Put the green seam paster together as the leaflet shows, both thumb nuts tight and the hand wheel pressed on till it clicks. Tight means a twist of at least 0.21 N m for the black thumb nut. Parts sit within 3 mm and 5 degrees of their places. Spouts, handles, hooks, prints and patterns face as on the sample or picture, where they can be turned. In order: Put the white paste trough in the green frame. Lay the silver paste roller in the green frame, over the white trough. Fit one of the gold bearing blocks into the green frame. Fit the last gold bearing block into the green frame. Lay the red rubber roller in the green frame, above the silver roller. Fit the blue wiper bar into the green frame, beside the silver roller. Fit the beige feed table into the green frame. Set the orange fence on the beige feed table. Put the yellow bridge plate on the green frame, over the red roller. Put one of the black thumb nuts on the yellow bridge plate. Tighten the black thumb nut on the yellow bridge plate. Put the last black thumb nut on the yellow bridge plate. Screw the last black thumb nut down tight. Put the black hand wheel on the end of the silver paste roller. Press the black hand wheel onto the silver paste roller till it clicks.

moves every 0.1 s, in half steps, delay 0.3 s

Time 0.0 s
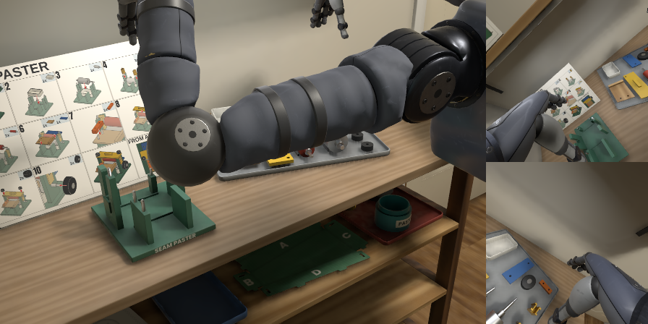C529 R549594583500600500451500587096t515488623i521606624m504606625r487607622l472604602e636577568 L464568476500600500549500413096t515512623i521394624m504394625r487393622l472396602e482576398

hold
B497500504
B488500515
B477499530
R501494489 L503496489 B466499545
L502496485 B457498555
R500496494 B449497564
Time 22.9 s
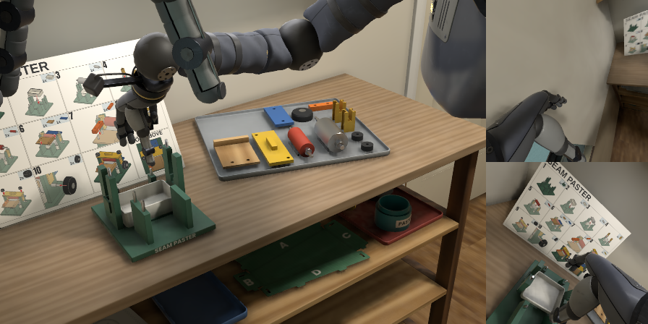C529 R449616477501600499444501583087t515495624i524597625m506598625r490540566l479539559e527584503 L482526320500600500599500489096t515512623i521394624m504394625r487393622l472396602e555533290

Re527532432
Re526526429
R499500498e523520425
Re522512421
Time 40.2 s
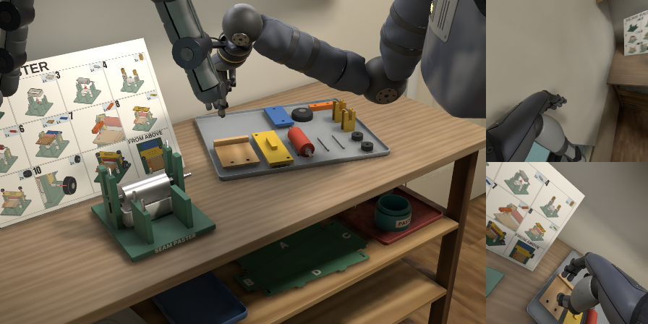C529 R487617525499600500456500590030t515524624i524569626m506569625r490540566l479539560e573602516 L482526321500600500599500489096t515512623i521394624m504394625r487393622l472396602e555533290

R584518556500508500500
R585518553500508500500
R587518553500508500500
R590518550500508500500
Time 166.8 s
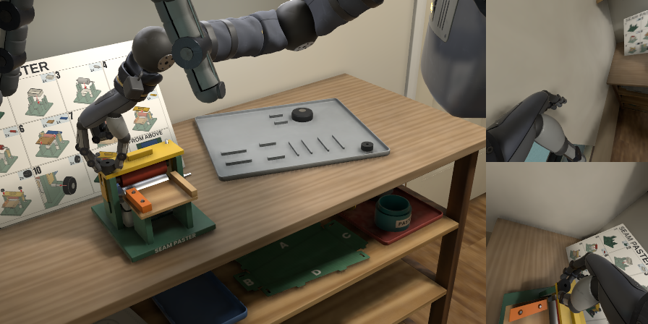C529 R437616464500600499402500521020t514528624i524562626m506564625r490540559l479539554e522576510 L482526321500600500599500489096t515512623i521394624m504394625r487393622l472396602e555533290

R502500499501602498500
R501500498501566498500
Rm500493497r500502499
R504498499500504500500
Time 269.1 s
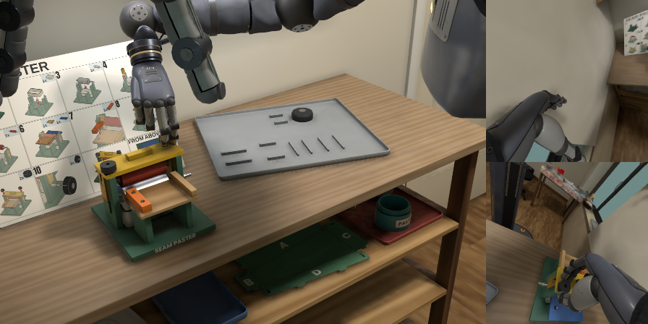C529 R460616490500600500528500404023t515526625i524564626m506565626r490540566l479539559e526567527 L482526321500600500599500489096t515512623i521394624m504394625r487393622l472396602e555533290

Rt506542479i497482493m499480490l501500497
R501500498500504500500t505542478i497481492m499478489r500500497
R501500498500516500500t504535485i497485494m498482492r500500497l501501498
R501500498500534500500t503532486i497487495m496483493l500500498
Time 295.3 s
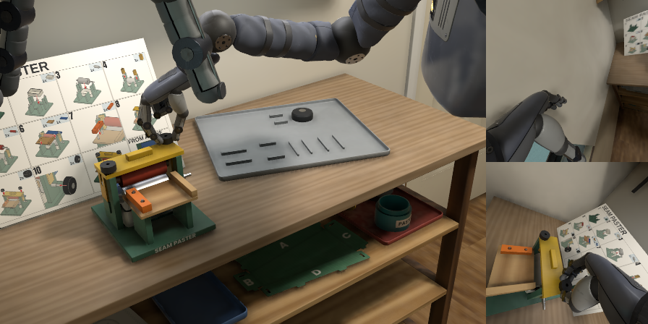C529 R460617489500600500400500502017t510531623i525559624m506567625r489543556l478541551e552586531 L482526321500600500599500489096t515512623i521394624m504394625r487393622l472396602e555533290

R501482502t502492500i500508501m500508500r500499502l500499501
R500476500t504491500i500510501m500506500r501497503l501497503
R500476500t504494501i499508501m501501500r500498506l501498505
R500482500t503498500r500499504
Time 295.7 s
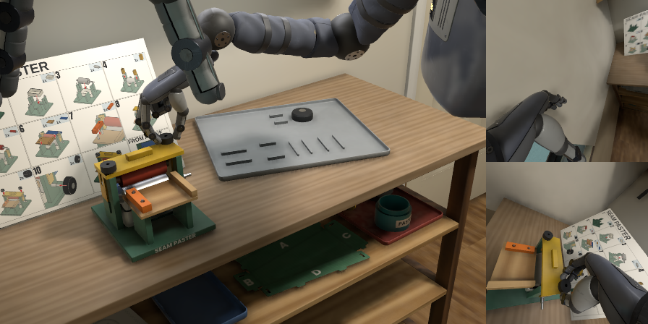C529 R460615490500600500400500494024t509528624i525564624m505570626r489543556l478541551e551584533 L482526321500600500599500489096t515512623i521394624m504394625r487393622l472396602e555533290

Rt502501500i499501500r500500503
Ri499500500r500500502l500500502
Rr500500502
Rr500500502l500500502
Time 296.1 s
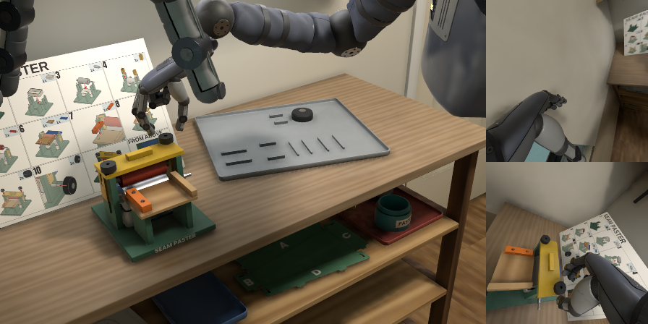C529 R460611490500600500400500494037t514521624i524572626m506573626r490540561l479539556e550583533 L482526321500600500599500489096t515512623i521394624m504394625r487393622l472396602e555533290

Rr500500502 B500500497
Rr500500502l501500502 B500500488
Rr500500502 B500500474
R501500502 L499498504 B500500459
R501500504 L498498507 B500500448
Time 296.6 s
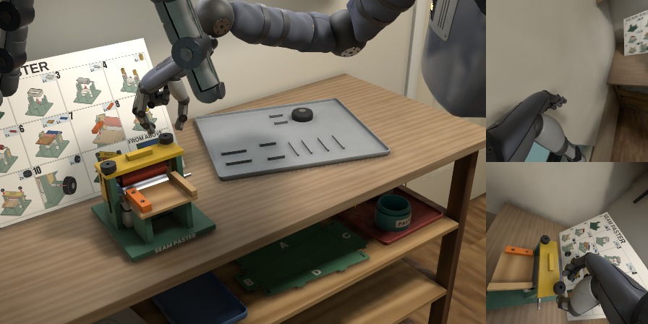C529 R461611491500600500400500495036t514521624i524572625m506573626r490540565l478539559e552583534 L480526322500600500599500488096t515512623i521394624m504394625r487393622l472396602e553533290

R502500506 B500500439
B500500433
B501500428
L500500500 B501500426
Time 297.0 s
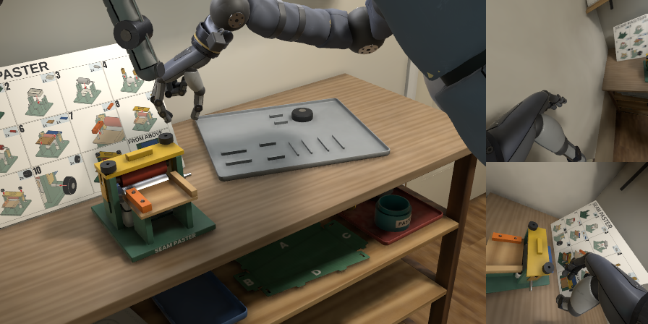C529 R470611507500600500400500507036t514521624i524572625m506573626r490540566l479539560e569583539 L468526337500600500597500475096t515512623i521394624m504394625r487393622l472396602e534533297

B501500426
L501500502 B501500429
B501500435
B501500443
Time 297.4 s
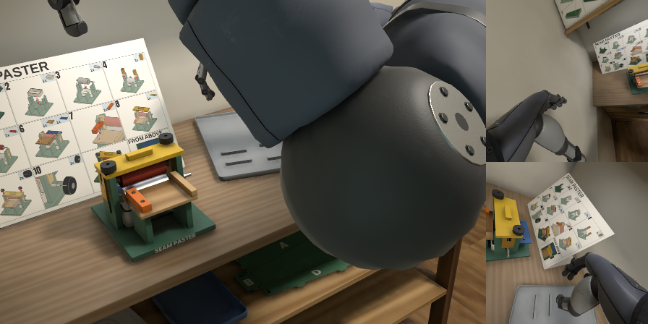C529 R492611533500600500404500529036t514521624i524572625m506573626r490540566l479539560e595583542 L452526367500600500589500455096t515512623i521394624m504394625r487393622l472396602e507533314

B501500454
L501500496 B501500466
B501500479
R497500497 L499500496
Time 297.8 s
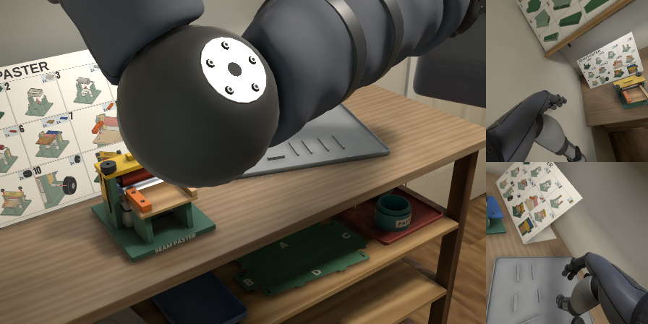C529 R516611551500600500412500548036t514521624i524572625m506573626r490540566l479539560e616583540 L444526397500600500578500437096t515512623i521394624m504394625r487393622l472396602e489532331

L499500496
hold
hold
hold
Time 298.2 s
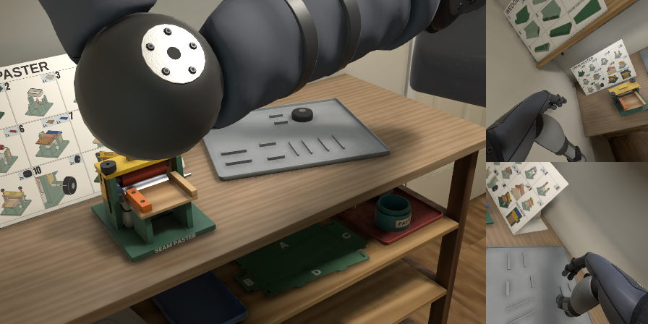C529 R520611554500600500414500551036t514521624i524572625m506573626r490540566l479539560e619583539 L443526402500600500576500435096t515512623i521394624m504394625r487393622l472396602e486533335

hold
Rt501499501i500502501m500499499
Rt500491502i498511502m499488492
Rt500479502i495523501m499478477
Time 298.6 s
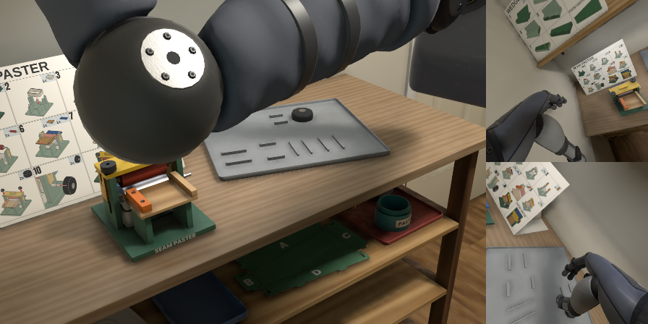C529 R520611554500600500414500551036t514521624i524572625m506573626r490540566l479539560e619583539 L443526402500600500576500435096t515512623i521394624m504394625r487393622l472396602e486533335

Rt500472499i493528498m500474460
Rt501476497i494521496m500485462
Rm501494474
hold
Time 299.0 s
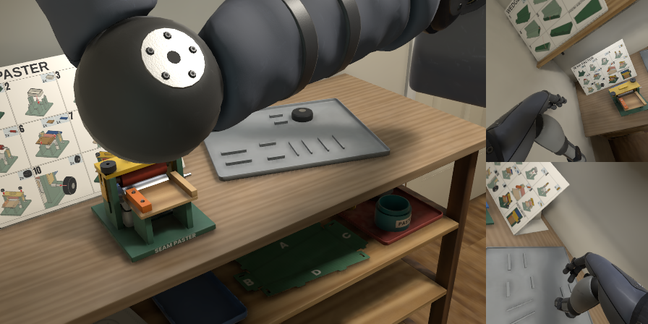C529 R520611554500600500414500551050t514507627i521590628m506555609r490540566l479539560e619583539 L442526402500600500576500435096t515512623i521394624m504394625r487393622l472396602e486533335

Rm500499495
Ri499501500
Rt500501500i499496501
R503500503503500497500t500509501i500489502 L502518508500502500500
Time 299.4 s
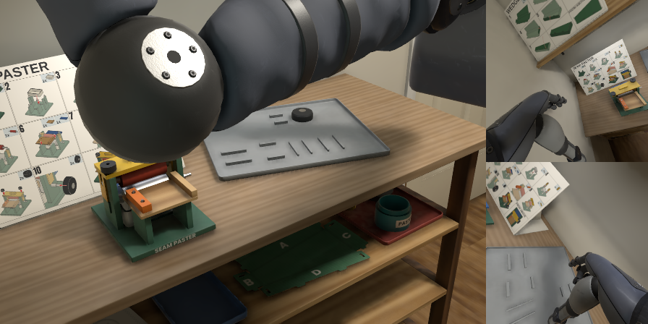C529 R520611554500600500414500551071t515488623i516605624m506544575r490540566l479539560e619583539 L443526402500600500576500435096t515512623i521394624m504394625r487393622l472396602e486533335

R505500511507502494500t500513501 L505542519500504500500
R508510521512504491500t500510501i500493501 L508566529500508500500
R510524528519506486500t500506500i500495500 L510582537500510500500
R513538534524506483500t500503500 L513590540500510500500
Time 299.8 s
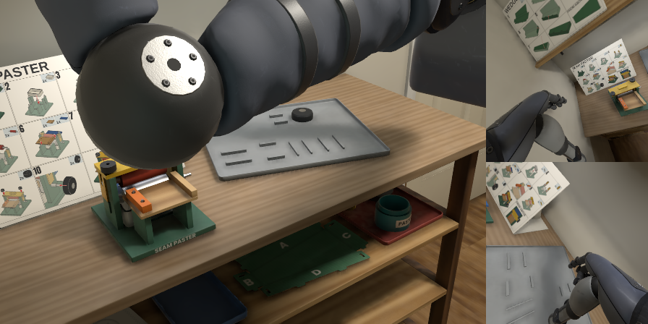C529 R521611555502600503414500552059t515496624i515596626m506543574r490540566l479539560e619583539 L443530404500600500575500434096t515512623i521394624m504394625r487393622l472396602e486537335

R514544538526506482500t500501500i500499500 L513592540500510500500
R515546541526506481500t500514500i500489500m500500499r500500499l500500499 L514592542500510500500
R515548541526508481500t500504500i500497500m501500500r500500501l500501500 L514592542500510500500
R517548541528508480500t500499500i500501500r500500501l500500501 L513592540500510500500
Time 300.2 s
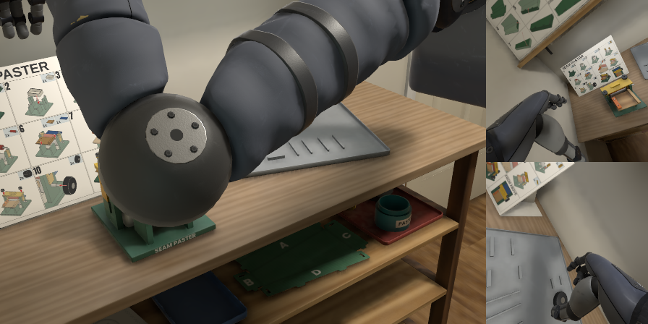C529 R524618563514597519417501555050t516502624i515591626m506543574r490540566l479539560e617583539 L445549412500600500570500428096t515512623i521394624m504394625r487393622l472396602e487551338

R517550539528506480500r500500501l500500501 L511592541500510500500
R515550539528506482500 L511592541500512500500
R515548541528508482500m499500500 L513592540500512500500
R514544538524506483500 L512584538502510499500
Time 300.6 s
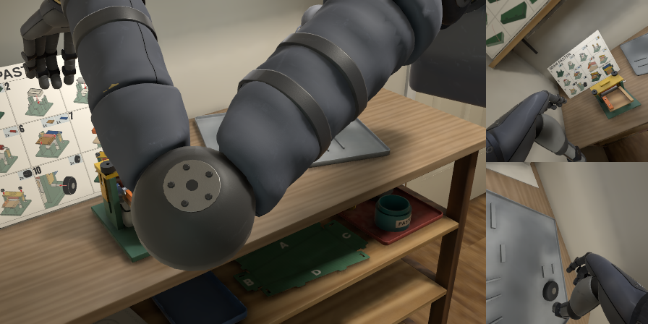C529 R528629572530588536420502560047t516505625i515590626m507543574r490540567l479539560e614585537 L448569421500600500564500423096t515512623i521394624m504394625r487393622l472396602e491561340

R513540534522504483500 L511574534502508501500
R511530524517504487500 L507556525501506502500
R508520514511504493500 L504538515
R504520507505502496500 L502518508
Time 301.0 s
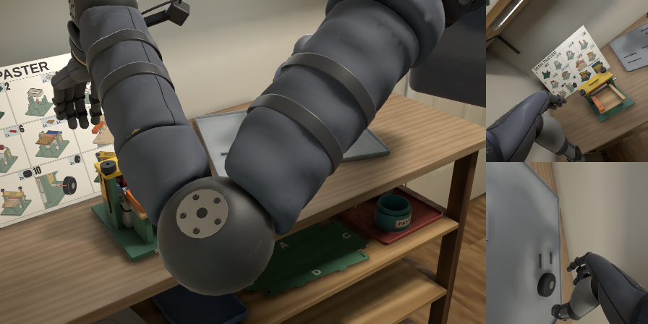C529 R531638581543575550423501564049t516504625i515590626m506543574r490540567l479539560e609587535 L450588430500600500558500418096t515512623i521394624m504394625r487393622l472396602e495569342

R501524504 L503506503
R501520502
hold
hold
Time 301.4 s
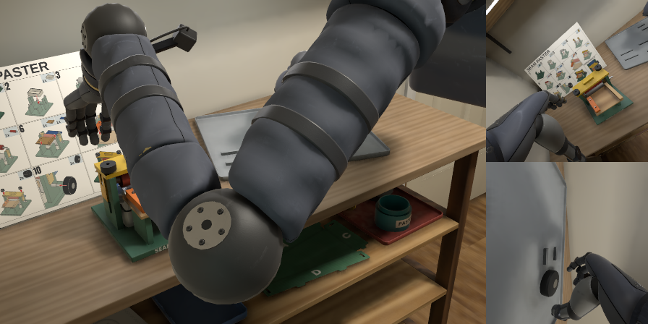C529 R533643584546571553424500566049t516504625i515590626m506543574r490540567l479539560e606588533 L451593432500600500556500417096t515512623i521394624m504394625r487393622l472396602e496571343

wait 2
R500502500
R500504500
R499508498
R499510498
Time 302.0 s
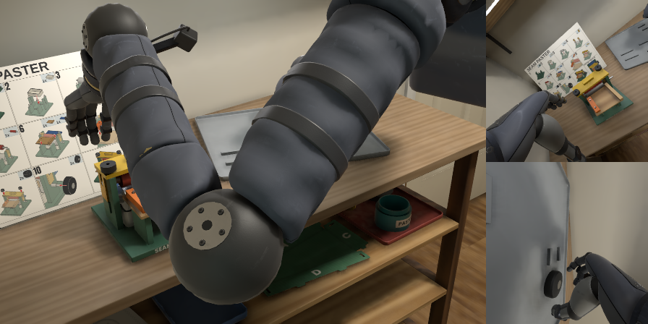C529 R533644584546571553424500566049t516503625i515590626m506543574r490540567l479539560e606588533 L451593432500600500556500417096t515512623i521394624m504394625r487393622l472396602e496571343

R500512500
R502512501
R502510499
R500510500
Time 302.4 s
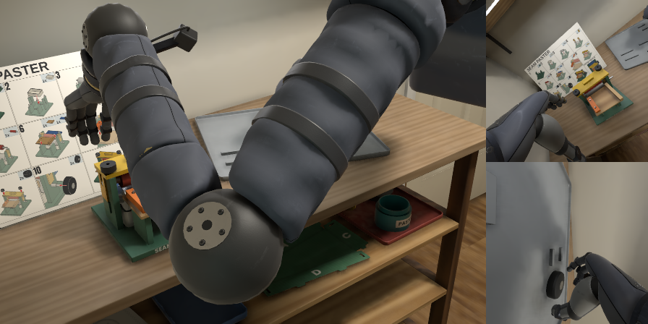C529 R532646584546571553424500566049t516503625i515590626m506543574r490540567l479539560e606589532 L451593432500600500556500417096t515512623i521394624m504394625r487393622l472396602e496571343

R500512500
R500512500
hold
R500502500
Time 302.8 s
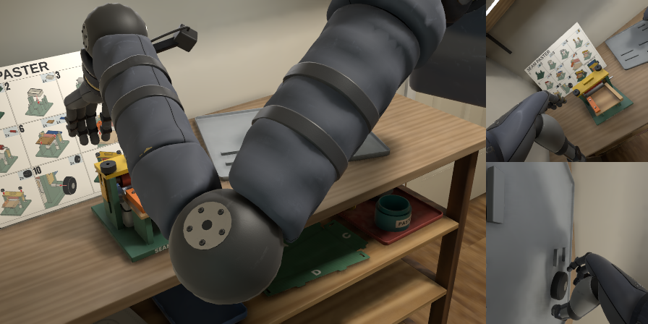C529 R533649584546571553425500566049t516503625i515590626m506543574r490540567l479539560e605589531 L451593432500600500556500417096t515512623i521394624m504394625r487393622l472396602e496571343

hold
hold
Rt500502500
Rt500504500i500497500
hold
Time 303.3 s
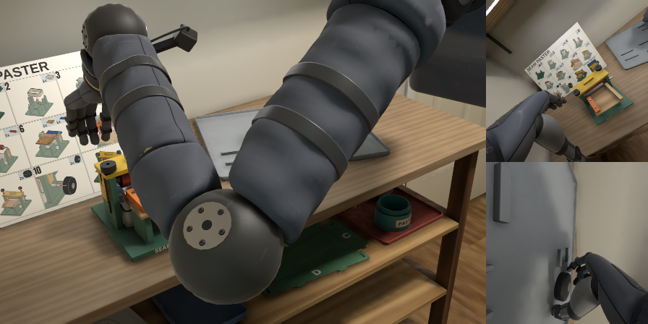C529 R533650584546571553424500565044t516507625i515588626m506543574r490540567l479539560e605589531 L451593432500600500556500417096t515512623i521394624m504394625r487393622l472396602e496571343

Rt500504500
Rt500504500i500497500
hold
Rt500503500i500497500
Rt500503500i500497500
Rt500503500i500497500
Rt499503500i499496500
Rt500503500
Rt500503500i500496500
Rt500503500i500495500
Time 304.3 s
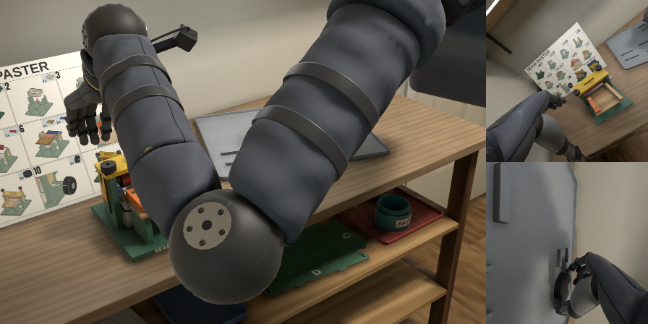C529 R533650584546571553424500566035t515513625i515582626m506543574r490540567l479539560e605589531 L451593432500600500556500417096t515512623i521394624m504394625r487393622l472396602e496571343

Rt500501500i501498500
Rt500509499i501491499m500500498r500500498l500500498
Rt501517497i502484497m500500497r500500497l501500497
Rt501521496i501481496r500500497
Rt502522496i502479496m501500497r500500497l501501497
Rm501500497r500500497
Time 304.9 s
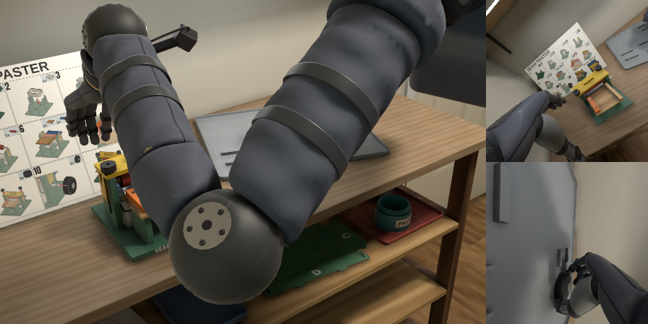C529 R533650584546571553424500566032t515515625i515579626m506543573r490540566l478539559e605589531 L451593432500600500556500417096t515512623i521394624m504394625r487393622l472396602e496571343

Rm500500497r500500497l501500498
Rm500500497r500500497l500500498
hold
Rm500500497r500501497l500500498 Li499500500m500504500
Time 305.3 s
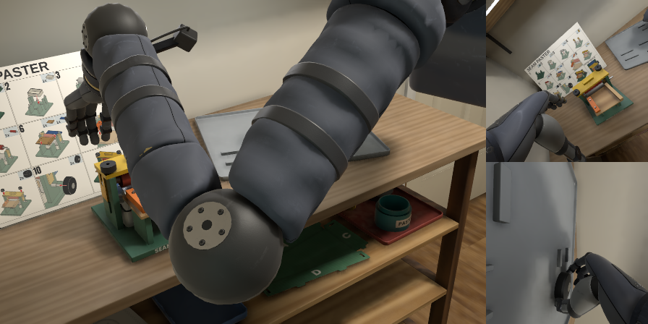C529 R533650584546571553424500566030t515516624i515578625m507543569r490540562l479540556e605589531 L451593432500600500556500417096t515512623i521394624m504394625r487393622l472396602e496571343

Li498500500m500524497r500516501l500505502
Rm500500497r500501498l500501498 Li496500500m501551480r500543492l502529507
Li495500500m502555456r502562465l506558491
Lm502534456r503548448l507558463
Rm500501499r499501499l500501499 Lm501512473l505533455
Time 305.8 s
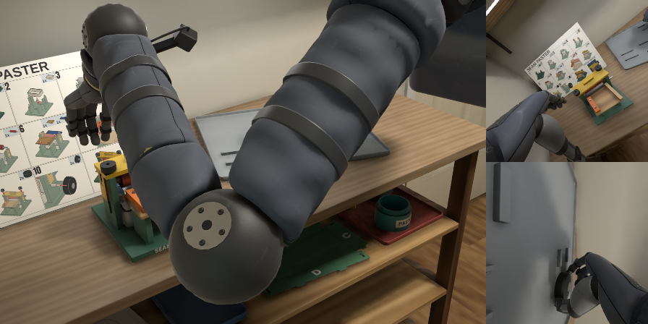C529 R533650584546571553424500566030t515516624i515578625m506544565r490541558l479540553e605589531 L451593432500600500556500417089t515512623i519394624m504421621r487413622l472405606e496571343

Ll501507467
Lm500501495l500500489
R500498500r500502499 Lr500499495l500500495
R496478495499500502500e505492511 L491500498501502496500
